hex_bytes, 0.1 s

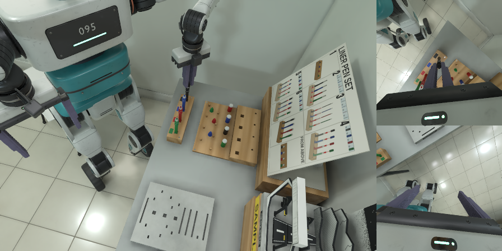R -318 555 319, 0 100 0, -75 0 -66, 128. L 50 674 653, 0 100 0, 85 0 53, 14. Base. Camera 817, 6 83 56, 100 -7 0

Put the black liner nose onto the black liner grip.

8008008008008008000007FE801811800800800FF3800800800
